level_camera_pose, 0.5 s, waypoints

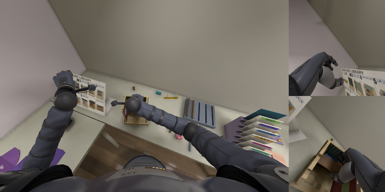R -61 566 360, 1 100 7, 5 -7 100, 20, tips 15 22 124, 15 70 125, 6 45 63, -11 43 56, -22 42 51. L -396 372 404, -35 71 61, 35 71 -61, 28, tips 14 -18 124, 15 -76 126, 6 -44 74, -10 -40 66, -21 -39 60. Base. Head 0 52. Camera 723, 0 79 62, 100 0 0
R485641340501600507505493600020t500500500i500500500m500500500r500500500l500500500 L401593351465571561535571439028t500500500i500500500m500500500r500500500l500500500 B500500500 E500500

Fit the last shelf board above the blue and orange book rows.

R485641340502596526505474596023t500498500i500502500l501499501 L401593351465571561535571439027
